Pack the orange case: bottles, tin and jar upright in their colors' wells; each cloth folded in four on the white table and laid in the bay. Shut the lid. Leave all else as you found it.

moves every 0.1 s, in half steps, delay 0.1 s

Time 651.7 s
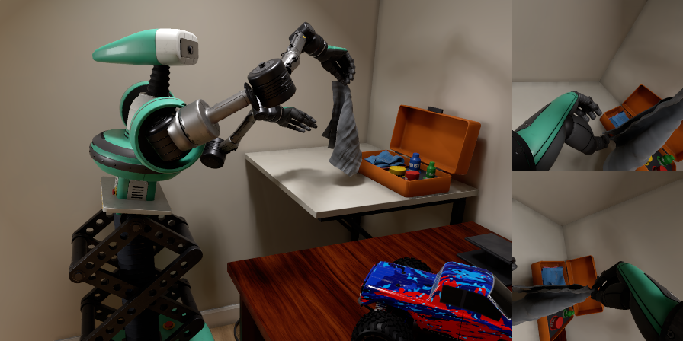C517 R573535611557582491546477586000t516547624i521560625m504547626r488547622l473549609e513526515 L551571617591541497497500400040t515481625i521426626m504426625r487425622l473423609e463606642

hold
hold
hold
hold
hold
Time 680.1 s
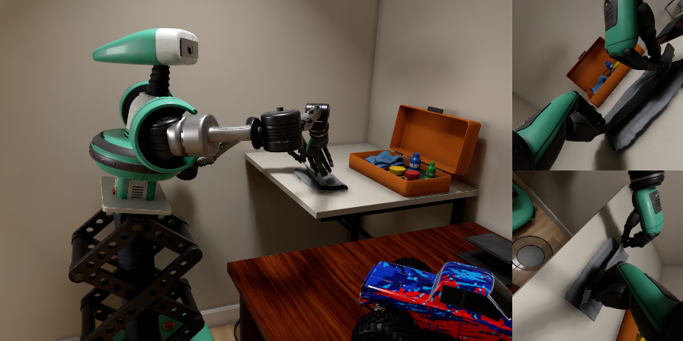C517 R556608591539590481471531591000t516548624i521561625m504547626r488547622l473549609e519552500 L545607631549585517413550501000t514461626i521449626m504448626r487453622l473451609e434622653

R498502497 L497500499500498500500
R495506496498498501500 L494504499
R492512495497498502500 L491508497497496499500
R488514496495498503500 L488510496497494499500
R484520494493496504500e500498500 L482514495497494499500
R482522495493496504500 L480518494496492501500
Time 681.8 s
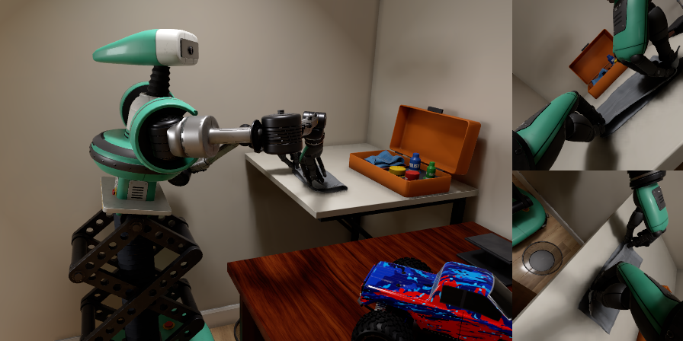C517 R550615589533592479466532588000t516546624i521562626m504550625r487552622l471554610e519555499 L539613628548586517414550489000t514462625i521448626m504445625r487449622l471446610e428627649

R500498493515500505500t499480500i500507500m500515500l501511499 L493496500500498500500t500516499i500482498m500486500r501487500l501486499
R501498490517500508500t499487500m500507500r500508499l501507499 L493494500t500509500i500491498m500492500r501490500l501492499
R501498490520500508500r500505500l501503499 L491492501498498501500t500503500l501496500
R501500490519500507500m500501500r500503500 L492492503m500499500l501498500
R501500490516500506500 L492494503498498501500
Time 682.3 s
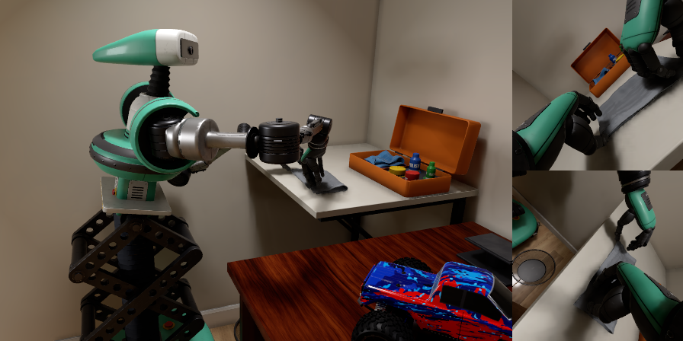C517 R551615587527596493465516592029t515525625i521570625m504569625r487569622l472571609e517559491 L537611629548586517414550487035t515478624i521429625m504429625r488429622l472426609e428627649

R502500492513500506500 L494494502
R501500494509500503500 L496496501
R501500497506500501500 L497496499499500503500
R499500498
L500498500500500500500
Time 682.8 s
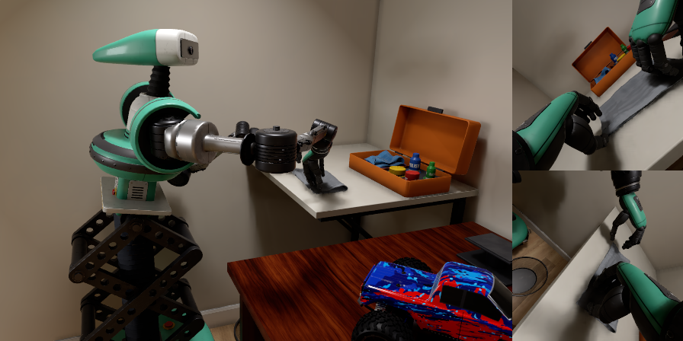C517 R551615586524597502465506593030t515525625i521570625m504569625r487570622l473571609e515561487 L536610629546587517414549486035t515478624i521429625m504429625r488429622l472426609e428627649

hold
hold
R499490498500502500500 L498496501498498501500
R499480496503504501500 L496492501
R501468490504508502500e492484484 L496484501497498502500
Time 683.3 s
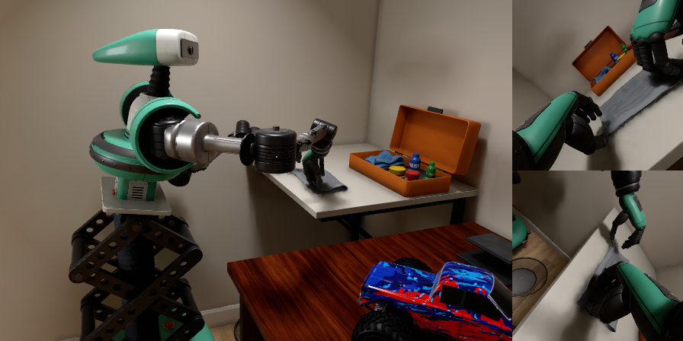C517 R551614586523597502465506594030t515525625i521570625m504569625r487570622l473571609e515561487 L536610629546587517414548485035t515478624i521429625m504429625r488429622l472426609e428627649

R505462485504510502500 L497480502497496502500
R514456474510514505500 L499476506496496505500
R522454464517518511500 L502474506494494506500
R530458454519518514500 L506472506494494509500
R535462448519518514500 L512472507494494509500e539480498
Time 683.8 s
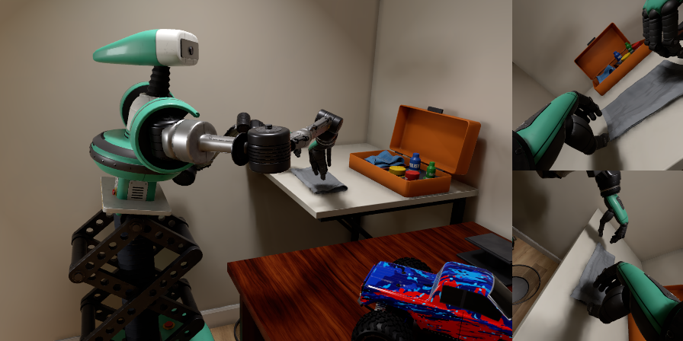C517 R555602578517598510479493598030t515525625i521570625m504569625r487570622l473571609e511559479 L536604631541590515412543479035t515478624i521429625m504429625r488429622l472426609e436625647

R539468446520518513500 L515474509494496509500e541474504
R540474445519518511500 L518478510494494509500e540472510
R539480443516516513500 L520484508495494510500e538474511
R539482443515514512500 L521486510495496510500e535474510
R540484440515512512500 L523490509494496509500e533476507
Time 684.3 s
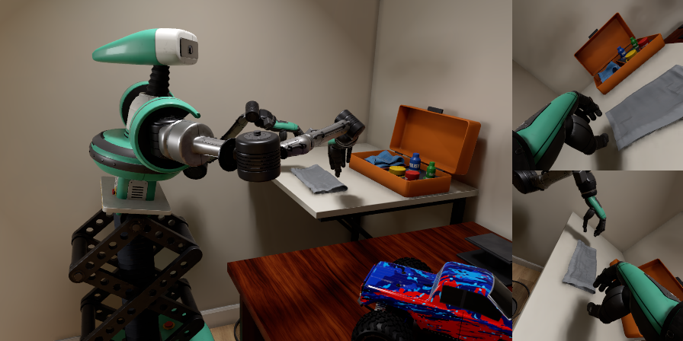C517 R564596565508597523495477597030t515525625i521570625m504569625r487570622l473571609e506560472 L540599633533594512410535474035t515478624i521429625m504429625r488429622l472426609e444619649

R539486439513512513500 L525492510494496509500e533472510
R533490445511512510500 L524494508495498508500e528472513
R526494456510508508500 L520494508497498507500e520474513
R519498471506506506500 L513498506498498504500e514484507
R512498482504504502500 L508498505499498503500
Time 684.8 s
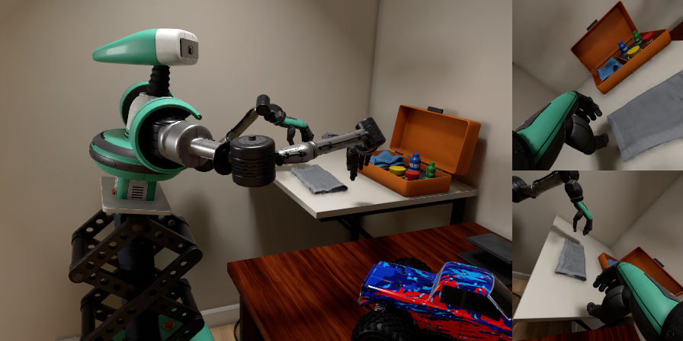C517 R574593552502594534506466594030t515525625i521570625m504569625r487570622l473571609e503562469 L546598635525596509408526470035t515478624i521429625m504429625r488429622l472426609e452612652

R506500491501502502500 L504500502
R501498497
hold
hold
L500500500498500501500t500499500i500499500
L503504501499498506500i500501500
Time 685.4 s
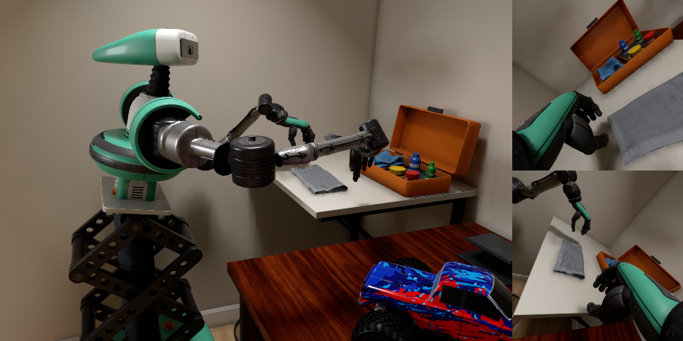C517 R575593550502594534508466594030t515525625i521570625m504569625r487570622l473571609e503562469 L547598635524597509408526469035t515478624i521429625m504429625r488429622l472426609e453611652

L504506499500494507500i500501500
L506510498499492510500e513482506
L509516499500492514500e517476511
L510524501501490516500e519478504
R500500500 L510530501499488517500e518480502
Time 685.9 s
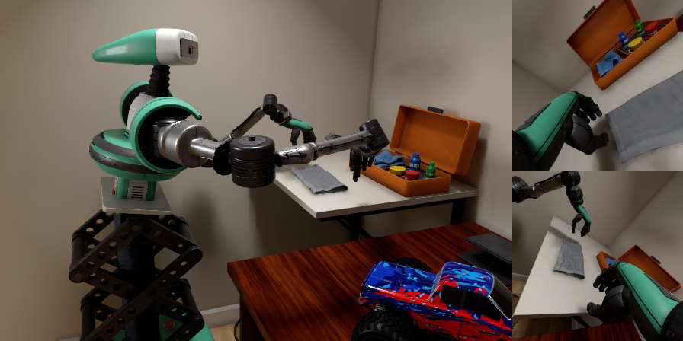C517 R574593550502594534508466594030t515525625i521570625m504569625r487570622l473571609e503562469 L548601635514599510408516464033t515477624i521430625m504429625r488429622l472426609e457607652

L510532501499488517500e518476505
L511536502501490516500e514482500
L508538502499490513500e510486501
L506536501500494507500e501490509
L504532502e495498510
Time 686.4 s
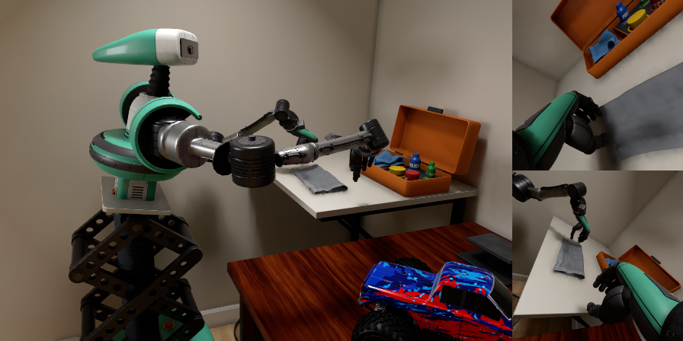C517 R575593550502594534508466594030t515525625i521570625m504569625r487570622l473571609e503562469 L550611636499600510411503454033t515477624i521430625m504429625r488429622l472426609e460602653

L501524502500500500500
L501514502
L501506502
L500502500
hold
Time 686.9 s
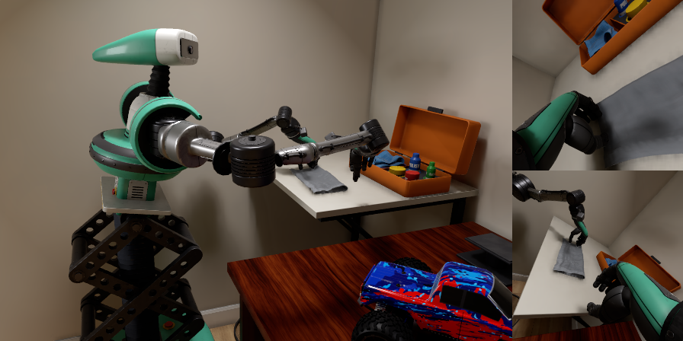C517 R575593550502594534508466594030t515525625i521570625m504569625r487570622l473571609e503562469 L551616636498599510411503454033t515477624i521430625m504429625r488429622l472426609e459603654

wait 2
L500502500
L500504500
L498506501
L498506501
L498506501
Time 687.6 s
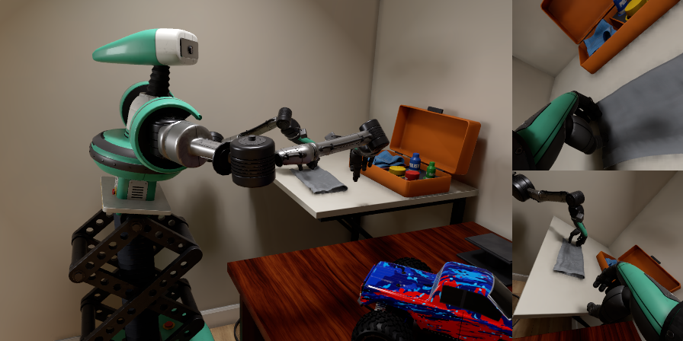C517 R575593550502594534508466594030t515525625i521570625m504569625r487570622l473571609e503562469 L551617636498599510411503454033t515477624i521430625m504429625r488429622l472426609e459604654

L500506500
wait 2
Li500500501
hold
Li500499501
hold
Li500499500
L498508501500500500500
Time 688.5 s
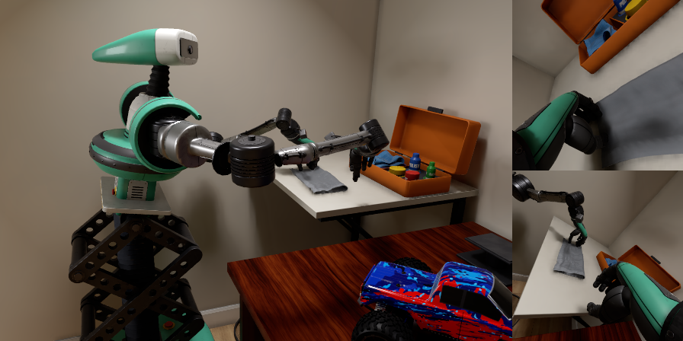C517 R574593550502594534508466594030t515525625i521570625m504569625r487570622l473571609e503562469 L551617636499599510411503454033t515477624i521430626m504429625r488429622l472426609e459604654

hold
L498506501500500500500
Li500499500
hold
L501508502
Lt500501501
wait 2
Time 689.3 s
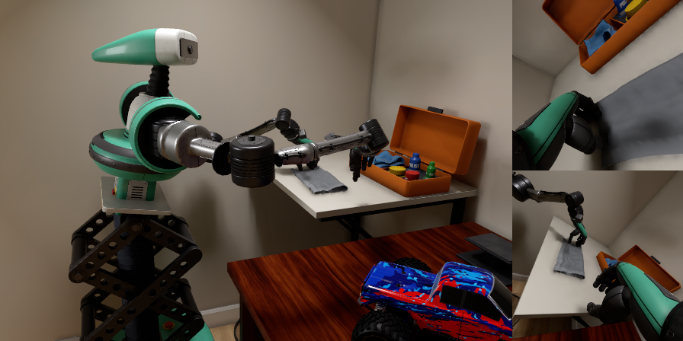C517 R574593550502594534508466594030t515525625i521570625m504569625r487570622l473571609e503562469 L551617636500600510411504454033t515477624i521430625m504429625r488429622l472426609e458604654

hold
Lt500494500i500504500m500505500r500506500l500505500
L498506501
Lt500493499i500505500m500505500r500506500l500505500
Lt501493499i500505500m500505500r500506500l500505500
Li500505500m500505500r500506500l500505500
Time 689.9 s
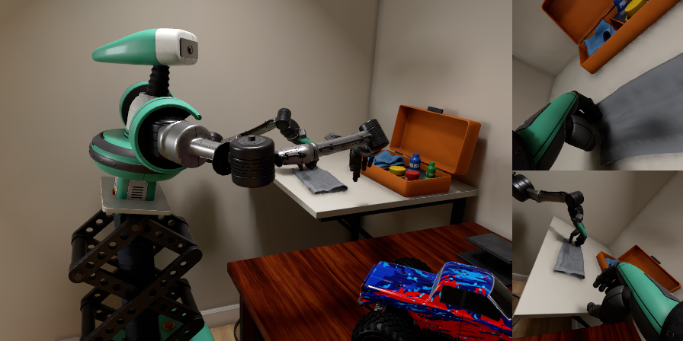C517 R574593550502594534508466594030t515525625i521570625m504569625r487570622l473571609e503562469 L551617636499600510411504454022t514471624i521434626m504435625r488436622l472432609e458604654

Li500505500m500505500r500506500l500505500
L500508500t500497500i500506500m500505500r500506499l500506500
Lt500496500i500506500m500505500r500506499l500506500
Li500507500m500505500r500506500l500506500
L498508501t500495500i500507499m500505500r500505500l500506500
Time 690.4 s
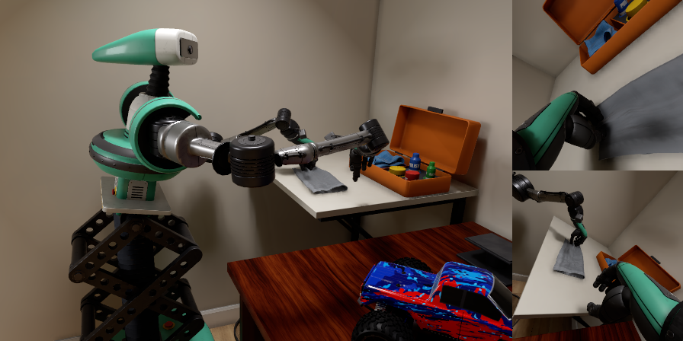C517 R574593550502594534508466594030t515525625i521570625m504569625r487570622l473571609e503562469 L551617636500599510411505454012t515467624i521439626m504442625r488445621l472441609e458604654

Lt500495500i500504499m500505500r500505500l500506500
Lt500495500i500501499m500506500r500505500l501506500
Lt500495500m500506500r500505500l501506500
Lt500494500m500506500
L500506500t500493500m500506499
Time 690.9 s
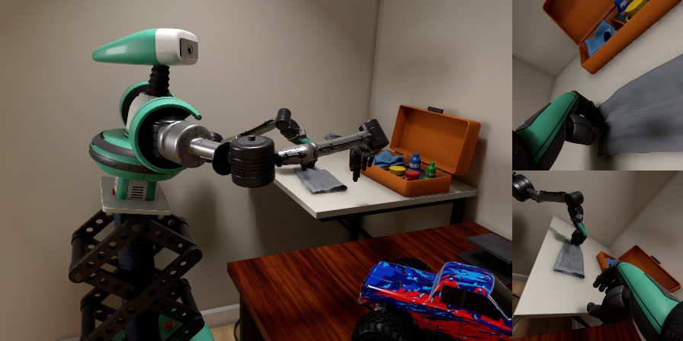C517 R574593550502594534508466594030t515525625i521570625m504569625r487570622l473571609e503562469 L551617636500599510411504454003t515463625i521441625m503448627r487453622l473450610e458604654

Lt501493498i500504499m501504498
L498508501t501488496i500507499m501506497
Lt502486494i500508498m501507496
Lt501486495
hold
hold
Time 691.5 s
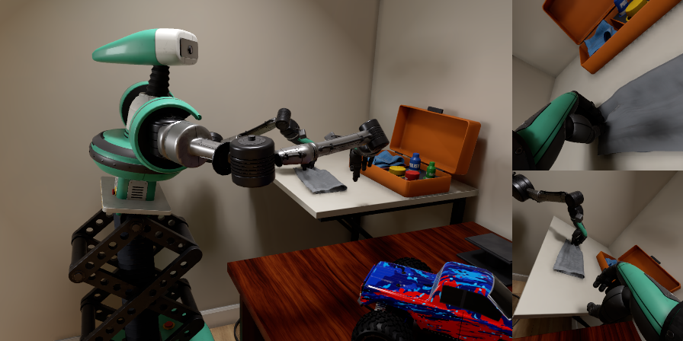C517 R574593550502594534508466594030t515525625i521570625m504569625r487570622l473571609e503562469 L551617636500599510411504454000t515461625i521444625m503449627r488453622l473451610e458604654

hold
hold
hold
hold
L500508500
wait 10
L499500498503500501500
L498492494504500499500
L501482490507500496500
L501472487508500495500
L502462482511500495500
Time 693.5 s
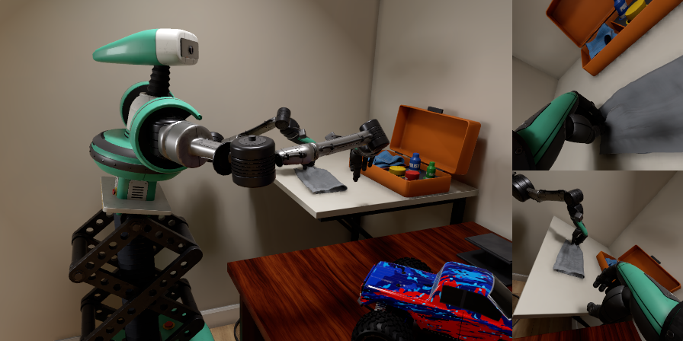C517 R575593550502594534508466594030t515525625i521570625m504569625r487570622l473571609e503562469 L551614635502599515411509455000t515461625i521444625m503449627r488453622l473451610e460603654

L504454476514502496500
L506450470516504495500e525466498
L507452467515506497500e527458504
L507458467516508499500e526462495
L508464464516508499500
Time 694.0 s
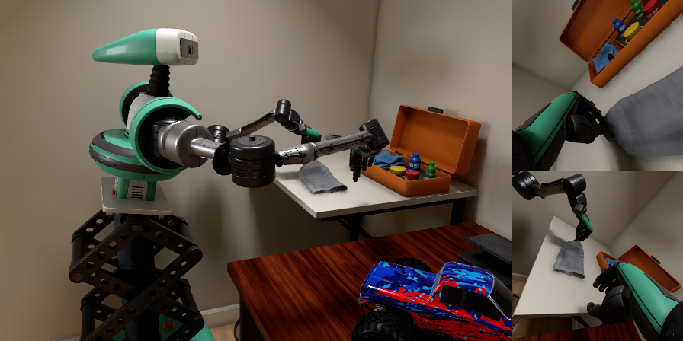C517 R575593550502594534508466594030t515525625i521570625m504569625r487570622l473571609e503562469 L553603628506596527410517459000t515460625i521444626m503449627r488453622l473451610e465596653

L510468460515510497500
L509476458516510499500
L508484464516508499500
L507490471513506498500
L505496478507506500500
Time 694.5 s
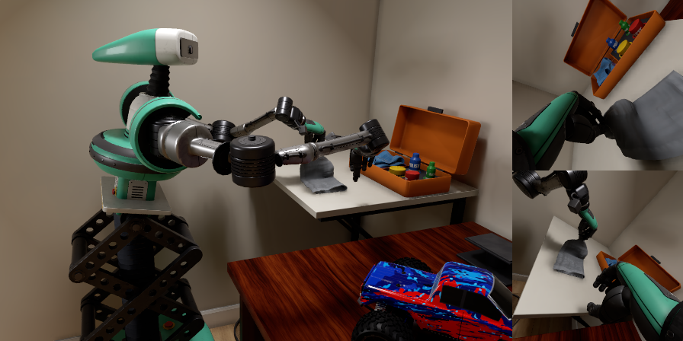C517 R575593550502594534508466594030t515525625i521570625m504569625r487570622l473571609e503562469 L555596618510591541408524470000t515460625i521443626m503449627r488453622l473451610e471590647

L503496486504504499500
L500498493
hold
hold
hold
L503498493503502501500
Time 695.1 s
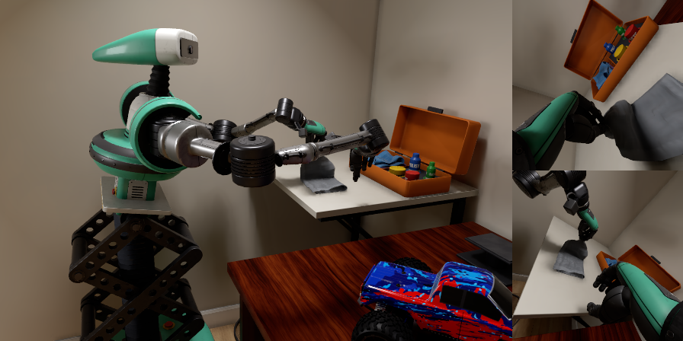C517 R575593550502594534508466594030t515525625i521570625m504569625r487570622l473571609e503562469 L556595616511590543407525472000t515460625i521443626m503449627r488453622l473451610e472590645

L505496485507504500500
L507496474512504500500
L508498464514506500500
L509502456518510502500
L511508447521512503500e519474474
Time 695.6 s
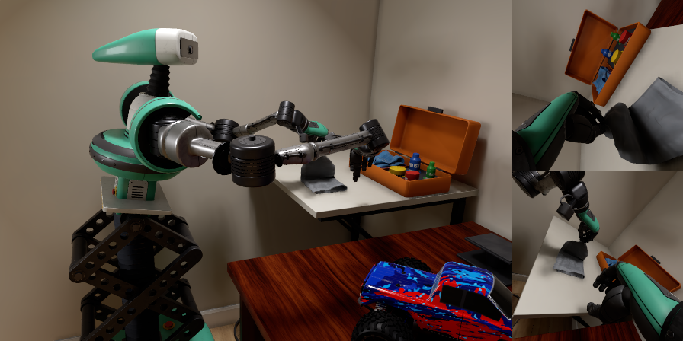C517 R575593550502594534508466594030t515525625i521570625m504569625r487570622l473571609e503562469 L558595609513584552406526480000t515460625i521443626m503449627r488453622l473451610e475587640

L513522444523514502500e520464475
L514532445521514503500e517462475
L513540446519514504500e516464470
L510544450518512505500e515468464
L510546453518510505500e510480457
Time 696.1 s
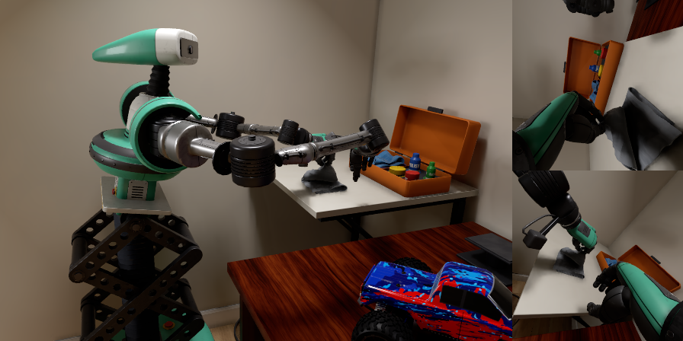C517 R575593550502594534508466594030t515525625i521570625m504569625r487570622l473571609e503562469 L561604595517573566403525497000t515460625i521443626m503449626r488453622l473451610e479578632

L510546453517510503500e506494451
L507542460512508504500e503508453
L505532468509506503500e498516461
L503520479507504503500e497516471
L503512486e498510482
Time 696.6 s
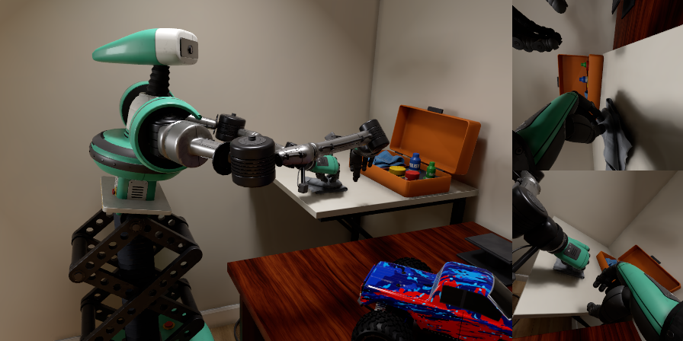C517 R575593550502594534508466594030t515525625i521570625m504569625r487570622l473571609e503562469 L563613586519565573403522505000t515460625i521443626m503449626r488453622l473451610e480578622

L501506494
hold
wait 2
L499498498t500491497i500504498m501503498r500497500l499497500
Lt500503499i500496500m500493499r500492500l497489501
L501496497503500501500t500514500i500488500m501486500r499482501l498479501
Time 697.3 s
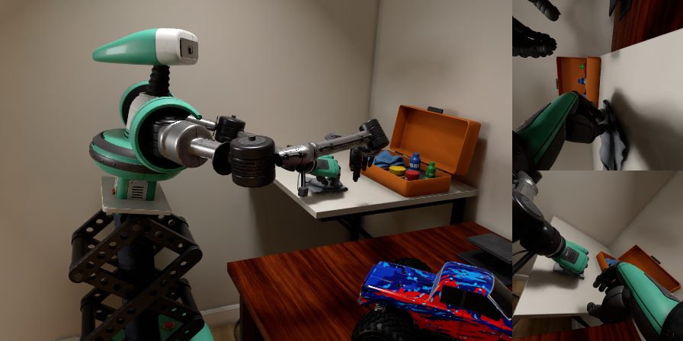C517 R575593550502594534508466594030t515525625i521570625m504569625r487570622l473571609e503562469 L563614585519565573403522506000t515460625i521443625m504449626r488452621l472450609e480580619

L501496497t500518500i500486500m500483499r500481500l500483500
L499494496m500485499l501489499
L498494497m500491499r501490500l501493499
L499494498m500496500r500495500l501495499
L499496498
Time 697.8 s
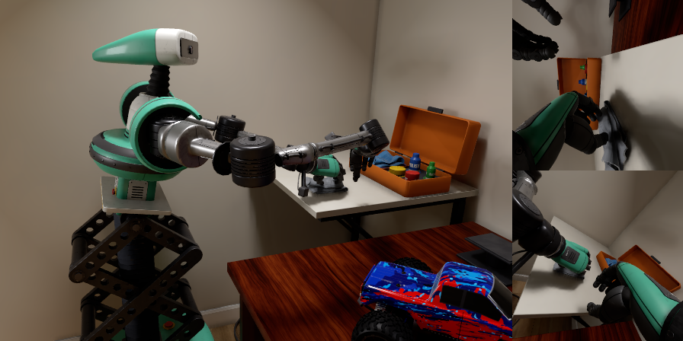C517 R575593550502594534508466594030t515525625i521570625m504569625r487570622l473571609e503562469 L563613584519564574402521506034t515477624i522429625m504429625r488430622l471428610e480579618

L501496497
hold
hold
hold
L497488499497500499500
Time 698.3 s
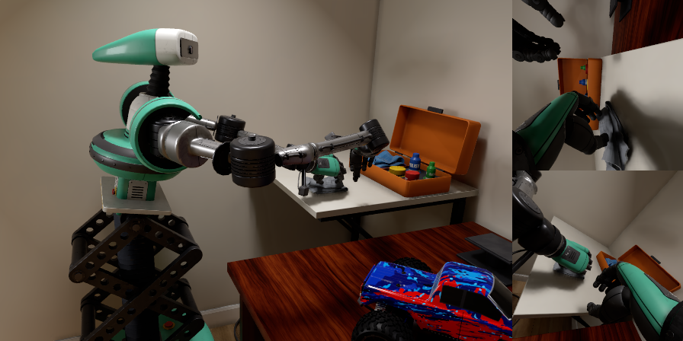C517 R575593550502594534508466594030t515525625i521570625m504569625r487570622l473571609e503562469 L564612583519564574402521506035t515478624i522428625m504428625r487428622l472426609e480579618

L497474499494502499500
L498464501492502498500
L498460504489502498500
L497458509483502499500e504476536
L497460517476504499500e503468553
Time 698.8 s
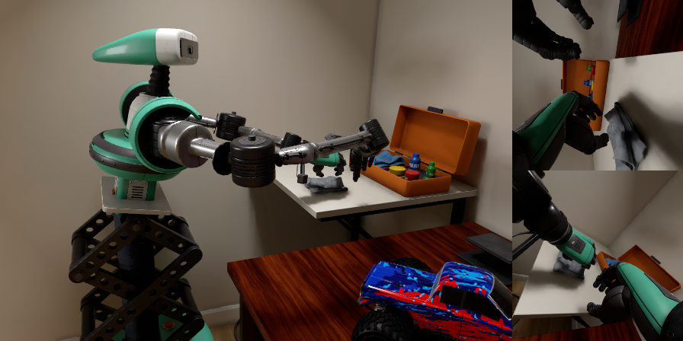C517 R575593550502594534508466594030t515525625i521570625m504569625r487570622l473571609e503562469 L563604584521571567403523506035t515478624i522428625m504428625r487428622l472426609e481575623

L494464528470504498500e499470568
L491468542468504499500e490478580
L487472556468504499500e483492590
L485478565470504498500e474506591
L487486564476504499500
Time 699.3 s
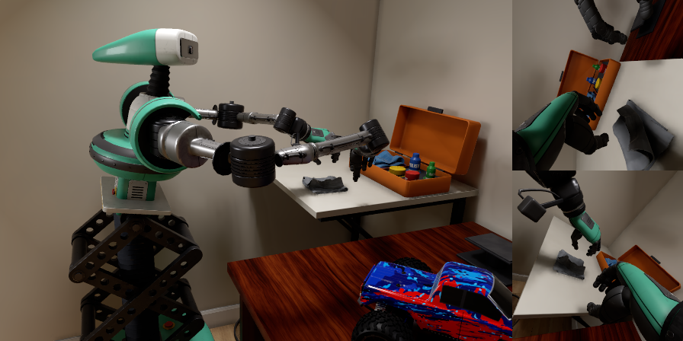C517 R575593550502594534508466594030t515525625i521570625m504569625r487570622l473571609e503562469 L560597595524586544403526503035t515478624i522428625m504428625r487428622l472426609e477571645

L487492554480502499500
L492498539486502500500
L495498525493500500500e485514524
Le493512507
L499500503500500500500
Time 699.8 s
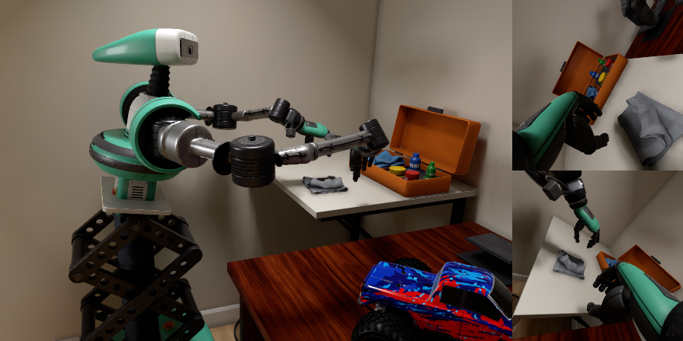C517 R575593550502594534508466594030t515525625i521570625m504569625r487570622l473571609e503562469 L559596604525591534404526501035t515478624i522428625m504428625r487428622l472426609e472575655

L500500500
hold
hold
Le500532488
L499500498e497562473
Le493574464
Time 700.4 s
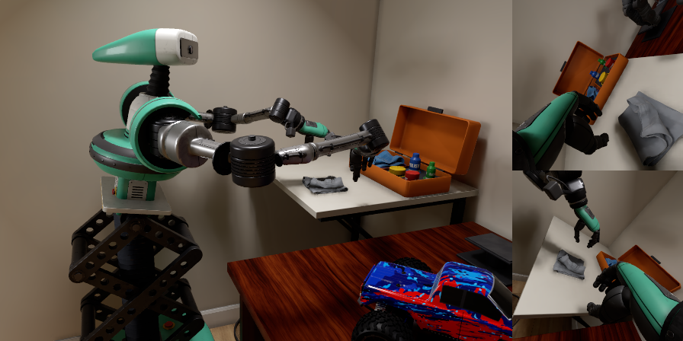C517 R575593550502594534508466594030t515525625i521570625m504569625r487570622l473571609e503562469 L559596604525591533404526502035t515478624i522428625m504428625r487428622l472426609e472578655

L500502500500500500500e491570458
Le491566453
L498502501e489562447
L497502499501500502500e487556444
Le491538458
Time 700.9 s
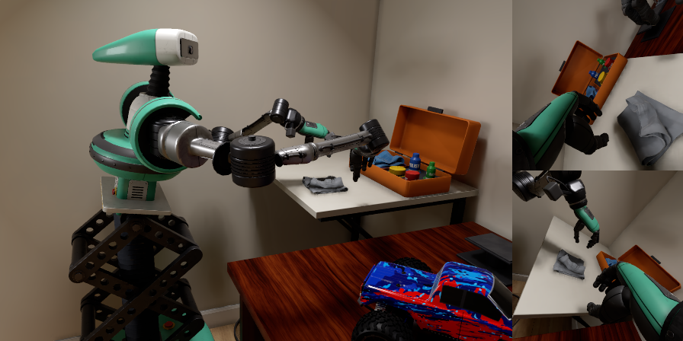C517 R575593550502594534508466594030t515525625i521570625m504569625r487570622l473571609e503562469 L559596604525591533403526501035t515478624i522428625m504428625r487428622l472426609e469599640

L500500500
hold
hold
hold
R498498501497500499500t500504500i500497500m500497500r500497500l500497500 L500498507498500497500
R498498501492500498500t500506500i500495500m500495500r500495500l500495500 L503494515497498495500e496494519
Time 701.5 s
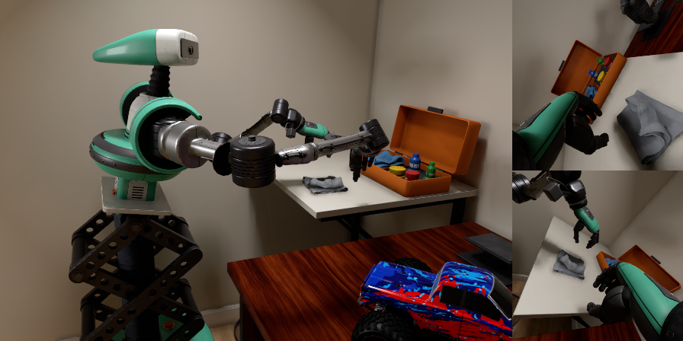C517 R575593550502594534508466594030t515525625i521570625m504569625r487570622l473571609e503562469 L559596604525591533403526501035t515478624i522428625m504428625r487428622l472426609e468601638

R498498504486498497500i500495500m500495500r500495500 L504492524496496493500e496488531
R498498508483498497500t500505500i500495500m500495500r500495500l500495500 L505488533495494492500e495490532
R496500512477498498500t500504500i500495500m500495500r500495500l500496500 L507486543492492491500e491488542
R495498515472498497500t500505500i500495500m500495500r500495500l500496500 L511482553490492488500e489488545
R495498518471498495500t500505500i500495500m500495500r500495500l500496500 L511482557490490485500e485492543
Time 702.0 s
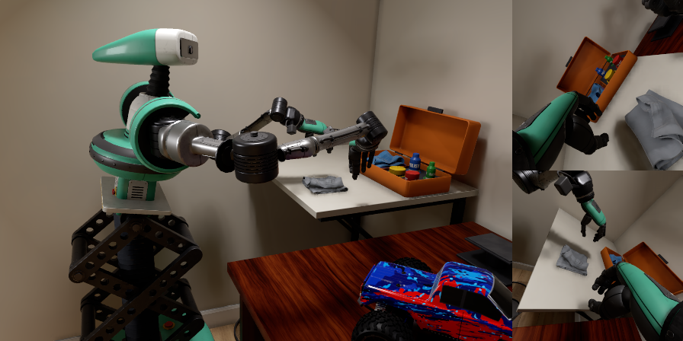C517 R574593551503598522506478597015t515532625i521563625m504562625r487563622l473565609e505560471 L560593611529591530405532496035t515478624i522428625m504428625r487428622l472426609e467599645

R493500522471498495500t500505500i500495500m500495500r500495500l500496500 L512484559490490485500e484496537
R492498524471498495500t500505500i500495500m500495500r500495500l500496500 L513484556488490486500e484498530
R491500527470498494500t500505500i500494500m500494500r500494500l500496500 L515488555490492488500
R488500529470498494500t500505500i500494500m500494500r500495500l500496500 L516488557492492488500
R488500532469498496500t500503499i500497499m500498499l500494500 L516488557492492488500
